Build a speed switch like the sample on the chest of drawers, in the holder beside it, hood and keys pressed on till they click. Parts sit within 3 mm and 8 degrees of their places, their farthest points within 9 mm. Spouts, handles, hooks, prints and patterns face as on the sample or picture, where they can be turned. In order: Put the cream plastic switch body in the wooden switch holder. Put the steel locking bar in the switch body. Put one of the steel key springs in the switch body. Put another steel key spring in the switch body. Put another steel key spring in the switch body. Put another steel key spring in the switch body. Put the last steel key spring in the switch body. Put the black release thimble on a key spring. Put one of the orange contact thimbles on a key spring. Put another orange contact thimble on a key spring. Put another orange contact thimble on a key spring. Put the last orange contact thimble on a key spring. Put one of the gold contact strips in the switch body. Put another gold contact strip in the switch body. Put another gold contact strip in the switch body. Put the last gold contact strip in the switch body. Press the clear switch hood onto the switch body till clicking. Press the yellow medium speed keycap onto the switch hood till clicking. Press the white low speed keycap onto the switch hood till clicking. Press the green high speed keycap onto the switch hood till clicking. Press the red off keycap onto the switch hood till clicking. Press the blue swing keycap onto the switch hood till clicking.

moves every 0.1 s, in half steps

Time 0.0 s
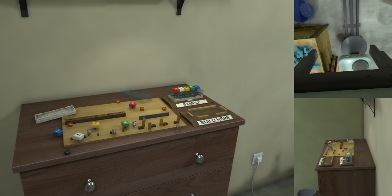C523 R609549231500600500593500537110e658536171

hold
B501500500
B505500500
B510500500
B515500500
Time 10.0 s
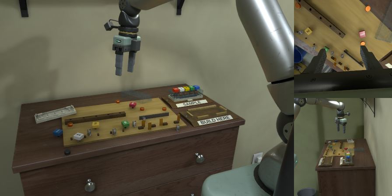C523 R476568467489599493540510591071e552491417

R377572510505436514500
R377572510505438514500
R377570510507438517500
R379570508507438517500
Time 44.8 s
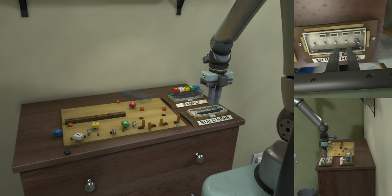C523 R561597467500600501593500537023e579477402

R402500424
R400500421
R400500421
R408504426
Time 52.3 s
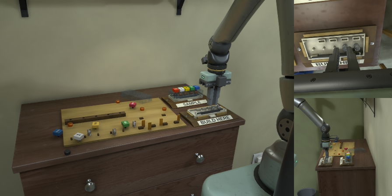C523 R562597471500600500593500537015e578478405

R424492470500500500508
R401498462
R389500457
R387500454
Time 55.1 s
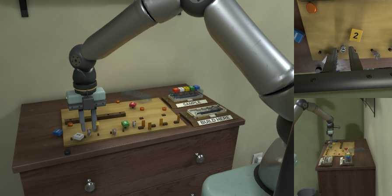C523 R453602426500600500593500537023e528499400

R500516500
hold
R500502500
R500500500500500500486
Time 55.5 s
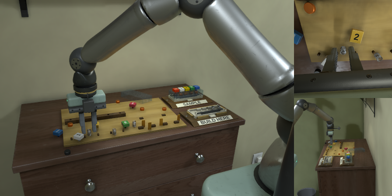C523 R453604426500600500593500537020e527500400

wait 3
R500500500500500500497
hold
hold
R500490500
R502478500
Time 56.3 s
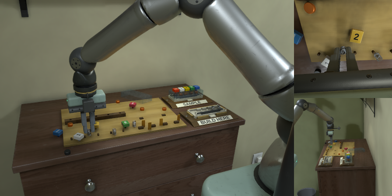C523 R453603426500600500593500537011e527500400

R504462500
R510456503
R531466513
R560484525
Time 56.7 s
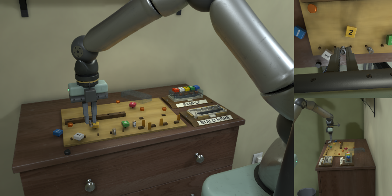C523 R456595427500600500593500537011e532495399

R589496538
R609500545
R618500548
R620500548
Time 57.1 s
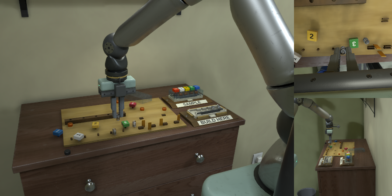C523 R479594437500600500593500537011e546487401

R619500546
R617498546
R618498548
R618500548
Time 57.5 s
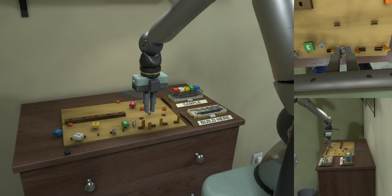C523 R505594448499600500593500537011e560481400

R618502548
R618500548
R618500548
R618500548
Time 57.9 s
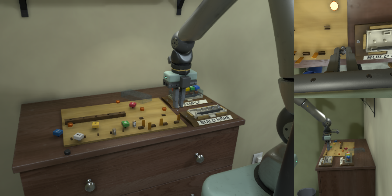C523 R531594458500600500593500537011e570478400

R614500548
R611500543
R588506533
R558512525
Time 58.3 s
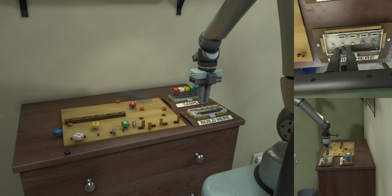C523 R555595468499600500593501537011e577477402

R529514514
R512512505
hold
hold
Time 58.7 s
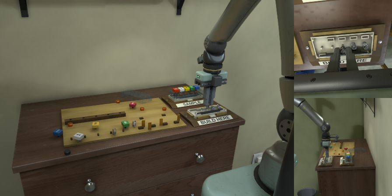C523 R559597469500600500593500537011e577478405

hold
R498502500
R498504500
R500506500
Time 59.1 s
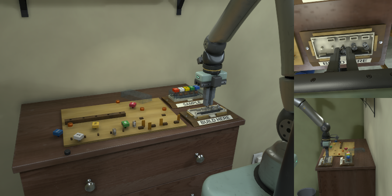C523 R559598469500600500593500537011e577478405

R500508500
R500510500
R500510500
R500510500
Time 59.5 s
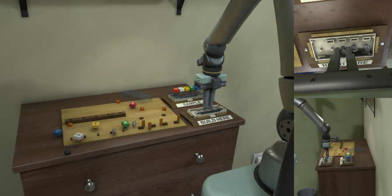C523 R559600469500600500593500537011e576479406

R500510500
R500508500
R500508500
R500508500
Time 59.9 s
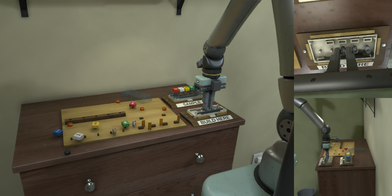C523 R558602469500600500593500537011e576479407

hold
R500500500
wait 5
R500500500500500500504
hold
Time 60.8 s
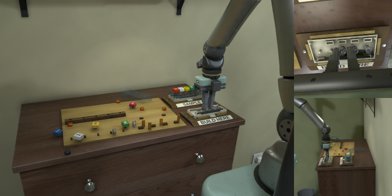C523 R558602469500600500593500537015e575479408

hold
hold
R500492500
R498482498
R490474495
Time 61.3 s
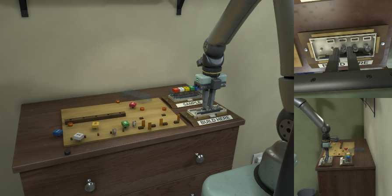C523 R558599469500600500593500537015e576479406

R477472490
R448482476
R421494461500500500508
R402500452
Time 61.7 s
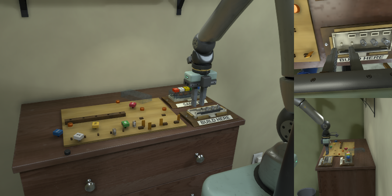C523 R545596463500600500593500537023e574478402

R392500449
R388500448
R388502446
R388502446
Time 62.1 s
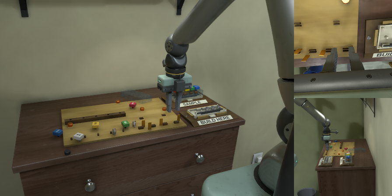C523 R520596451500600500593500537023e567478400

R390500449
R390500447
R390500447
R390500447
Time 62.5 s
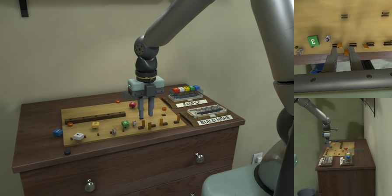C523 R495596439500600500593500537023e557482399

R392500449
R400500453
R415500459
R444500473
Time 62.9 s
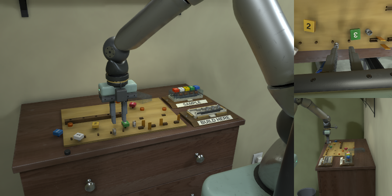C523 R475596429500600500593500537023e545487399

R471500488
R490500497
hold
R500500500
hold
R500502500
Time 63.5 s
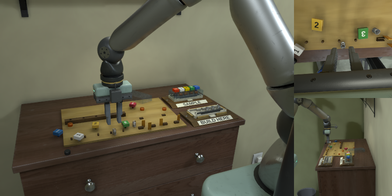C523 R473596428500600500593500537023e543488399

R500510500
R500520500
R500526500
R500528500
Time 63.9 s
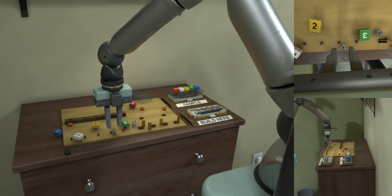C523 R473600428500600500593500537023e541489400

R500524500
R500516500
hold
R500502500
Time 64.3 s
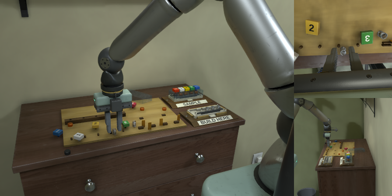C523 R473604428500600500593500537023e539490400

R500500500500500500486
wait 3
R500500500500500500497
hold
hold
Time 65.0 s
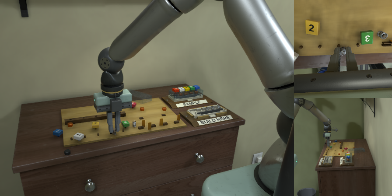C523 R473604428500600500593500537011e539490400

R500492500
R502480500
R510464505
R523454510
